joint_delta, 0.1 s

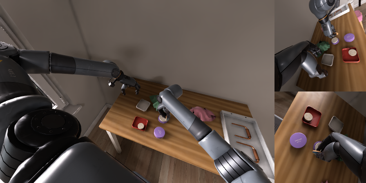R joints 51 6 -58 69 46 -84 -22, 534 60 92, -3 -53 -85, 11 84 -53, 2, tips 17 38 124, 24 57 125, 6 56 125, -12 33 68. L joints 51 100 -72 121 107 -30 -25, 498 320 212, -1 0 -100, -68 73 1, 65, tips 16 -6 123, 27 -87 125, 6 -88 124, -13 -40 67. Torso joints 765. Camera 120 41 720, 59 35 -73, 52 -86 0

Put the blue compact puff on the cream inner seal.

R551446486380536519419498t501501500i500499500m500499500r500500500 L500499500500499500500501t500500500i500500500m500499500r500500500
